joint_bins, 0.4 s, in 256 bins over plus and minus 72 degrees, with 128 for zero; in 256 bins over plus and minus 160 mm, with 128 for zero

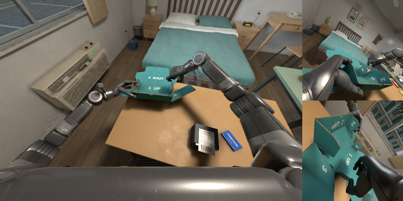R joints 61 31 -54 68 87 -69 -63, 582 -159 907, 17 -1 -99, 13 99 1, 17, tips 17 25 106, 17 69 107, 6 43 75, -10 40 66, -21 39 60. L joints 21 41 -32 97 106 -29 13, 485 97 939, -4 -96 -29, -100 6 -7, 83, tips 15 4 125, 21 -103 125, 5 -84 125, -12 -115 117, -28 -92 108. Torso joints 329. Base. Head 0 54. Camera 74 0 1410, 57 0 -82, 0 -100 0

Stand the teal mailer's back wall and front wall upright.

128 128 128 128 128 128 128 44 128 128 128 128 128 128 128 128 128 128 128 128 128 128 128 128 126 130 126 132 125 122 30 130 85 126 128 152 129 128 136 126 128 145 130 128 126 128 128 128 128 128 128 128
